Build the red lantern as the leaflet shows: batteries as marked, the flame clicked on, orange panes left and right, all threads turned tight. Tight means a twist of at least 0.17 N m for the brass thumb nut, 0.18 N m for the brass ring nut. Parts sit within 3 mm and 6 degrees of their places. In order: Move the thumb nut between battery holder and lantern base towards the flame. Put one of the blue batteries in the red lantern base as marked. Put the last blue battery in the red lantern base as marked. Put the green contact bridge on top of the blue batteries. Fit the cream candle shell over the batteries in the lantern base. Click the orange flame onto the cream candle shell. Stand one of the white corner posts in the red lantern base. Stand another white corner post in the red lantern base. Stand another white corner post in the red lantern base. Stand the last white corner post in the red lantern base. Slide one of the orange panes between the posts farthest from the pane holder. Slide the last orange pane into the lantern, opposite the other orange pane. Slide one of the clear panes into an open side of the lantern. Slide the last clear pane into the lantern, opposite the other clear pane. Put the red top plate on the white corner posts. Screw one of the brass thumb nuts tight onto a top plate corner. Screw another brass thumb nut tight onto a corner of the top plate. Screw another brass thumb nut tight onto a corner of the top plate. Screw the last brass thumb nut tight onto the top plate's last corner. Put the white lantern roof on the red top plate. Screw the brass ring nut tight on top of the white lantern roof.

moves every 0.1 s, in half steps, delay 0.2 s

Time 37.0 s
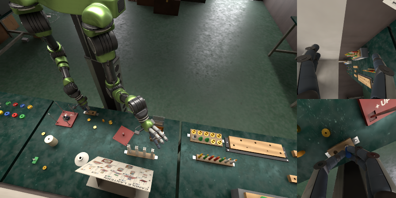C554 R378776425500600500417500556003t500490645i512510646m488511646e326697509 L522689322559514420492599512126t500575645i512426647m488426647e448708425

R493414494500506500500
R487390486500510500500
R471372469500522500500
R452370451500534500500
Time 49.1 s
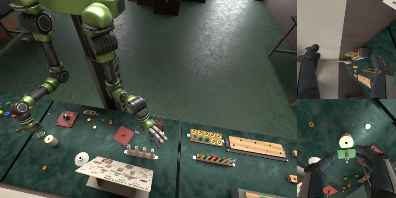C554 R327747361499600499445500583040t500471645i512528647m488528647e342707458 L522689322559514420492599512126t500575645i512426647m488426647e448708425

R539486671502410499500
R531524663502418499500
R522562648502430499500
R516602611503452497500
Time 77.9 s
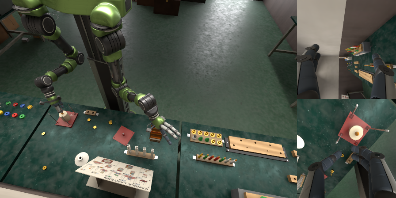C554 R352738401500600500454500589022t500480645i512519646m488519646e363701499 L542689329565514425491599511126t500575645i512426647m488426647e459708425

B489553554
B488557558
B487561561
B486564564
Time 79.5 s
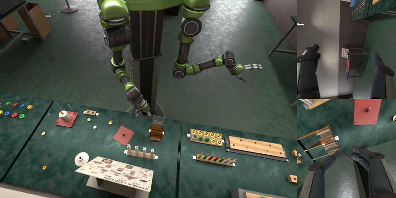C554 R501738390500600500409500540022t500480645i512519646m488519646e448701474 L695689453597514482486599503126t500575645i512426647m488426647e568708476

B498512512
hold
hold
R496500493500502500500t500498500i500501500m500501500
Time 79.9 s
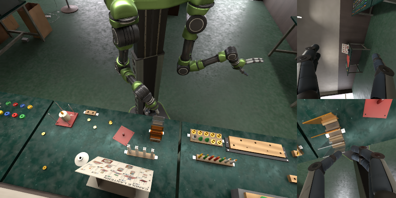C554 R513738394500600500407500536022t500480645i512519646m488519646e457701475 L703689467598514487486599502126t500575645i512426647m488426647e576708484

R496502462500510500500
R495504424500520500500
R484506381500530500500
R469506354500536500500
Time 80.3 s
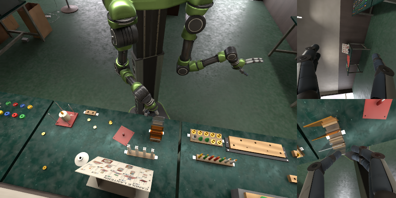C554 R512738391500600500408500538024t500478645i512520646m488520646e457701474 L702689466598514487486599502126t500575645i512426647m488426647e577708484

R445508341500540500500
R425508341500542500500
R403508352500542500500
R387508364499542502500
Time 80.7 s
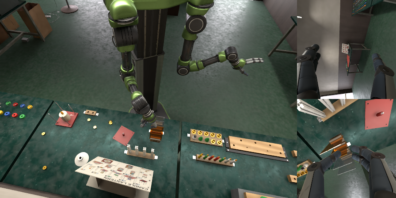C554 R507740368500600501417500555025t500478645i512520646m488520646e468706460 L703689466598514487486599502126t500575645i512426647m488426647e577708484

R375508383499540502500
R374510404498538501500
R391518431498530501500
R417524456498522501500
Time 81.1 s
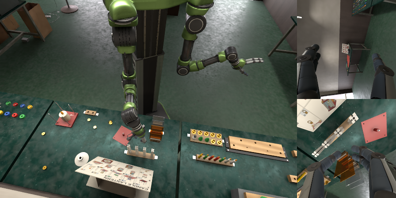C554 R490741347501600501431500572025t500478645i512520646m488520646e473708444 L702689466598514487486599502126t500575645i512426647m488426647e577708484

R448522477499514502500
hold
hold
hold
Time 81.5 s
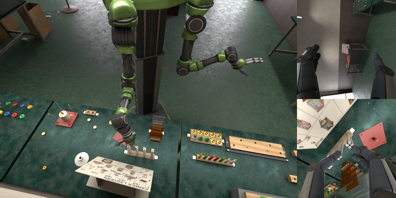C554 R478744339501600501440500580025t500478645i512520646m488520646e473707437 L702689466598514487486599502126t500575645i512426647m488426647e577708484

hold
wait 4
R501498502
hold
hold
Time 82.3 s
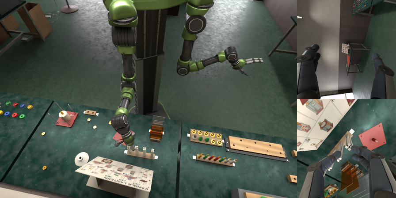C554 R477745339500600501441499581025t500478645i512520646m488520646e473707437 L702689466598514487486599502126t500575645i512426647m488426647e577708484

R501500502
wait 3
R489510501498502499500
R483524501498504499500
R483540501
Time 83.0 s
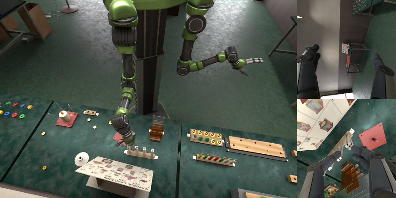C554 R477745339500600501441499581025t500478645i512520646m488520646e473707437 L702689466598514487486599502126t500575645i512426647m488426647e577708484

R489548503
R495550503
R498548501
R498544501
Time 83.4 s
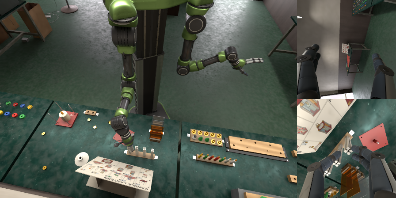C554 R475750339500600500442500582025t500478645i512520646m488520646e473707438 L702689466598514487486599502126t500575645i512426647m488426647e577708484

R498536501
R499524502
R499512502
hold
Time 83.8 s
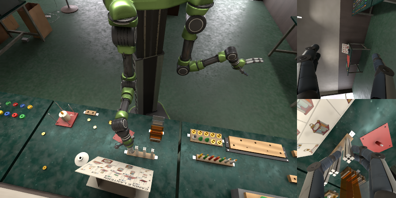C554 R475757339500600500442500582025t500478645i512520646m488520646e473707439 L702689466598514487486599502126t500575645i512426647m488426647e577708484

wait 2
Rt500504500i500496500m500496500
hold
Ri500496500
Rt500504500i500496500m500496500
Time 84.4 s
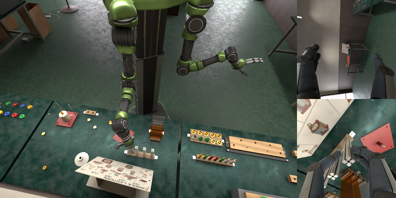C554 R475759339500600500442500582025t500478645i512520646m488520646e473707439 L702689466598514487486599502126t500575645i512426647m488426647e577708484

Rt500504500i500496500m500496500
Rt500504500i500496500m500496500
Rt500499500i500499500m500501500
Rt500503499i500498499m500498499
Rt500506497i500496498m500496498
Rt500509497i500494498m500494498
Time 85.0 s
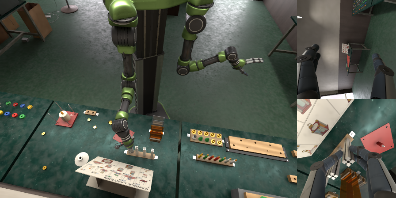C554 R475759339500600500442500582014t500483646i512515647m488515647e473707439 L702689466598514487486599502126t500575645i512426647m488426647e577707484

R499490502i500494498
R499474502m500494498
R499460502
R499450502
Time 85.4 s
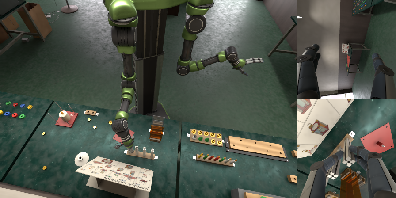C554 R475759339500600500442500582012t500485645i512514646m488514646e473707439 L702689466598514487486599502126t500575645i512426647m488426647e577708484

R498446501
R498444501
R487446501500504500500
R470446502500510500500
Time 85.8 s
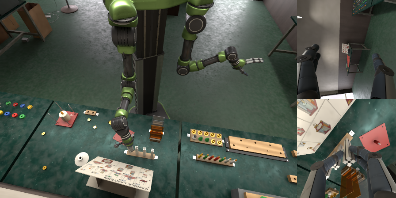C554 R475751339500600500442500582012t500485645i512514646m488514646e473707439 L702689466598514487486599502126t500575645i512426647m488426647e577708484

R436450505500520500500
R393456509500534500500
R357460513500546500500
R334464521500554500500
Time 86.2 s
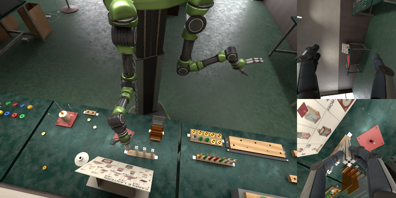C554 R471744339500600500446500584012t500485645i512514646m488514646e472707438 L702689466598514487486599502126t500575645i512426647m488426647e577708484

R324464525500556500500
R320464532502558501500
R321464536502558501500
R320464540501556502500
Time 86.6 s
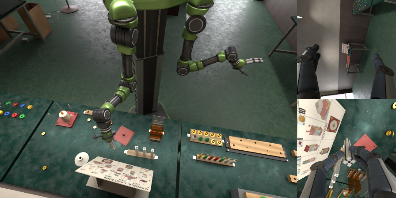C554 R444737342501600499474501596012t500485645i512514646m488514646e470707436 L702689466598514487486599502126t500575645i512426647m488426647e577708484

R323466545501556502500
R323466552501554502500
R324464556501554502500
R325464560499552502500
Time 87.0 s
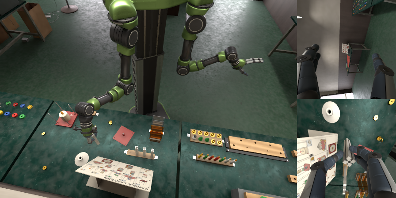C554 R417732348501600500504500600012t500485645i512514646m488514646e465706431 L702689466598514487486599502126t500575645i512426647m488426647e577708484

R328464565499550502500
R330464570499550502500
R331464575501548502500
R334464580502546501500
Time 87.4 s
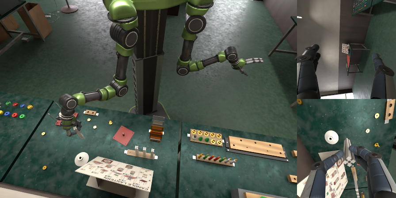C554 R389726357501600499532501595012t500485645i512514646m488514646e455704427 L702689466598514487486599502126t500575645i512426647m488426647e577708484

R337462584502544501500
R339462589502544501500
R343462592501542502500
R345462597499542502500
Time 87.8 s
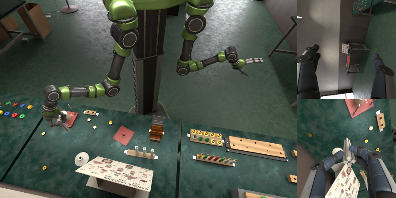C554 R363721368501600500555500584012t500485645i512514646m488514646e442700424 L702689466598514487486599502126t500575645i512426647m488426647e577708484

R351464599499540502500
R358466599499538502500
R379476590501532502500
R404492573501524502500
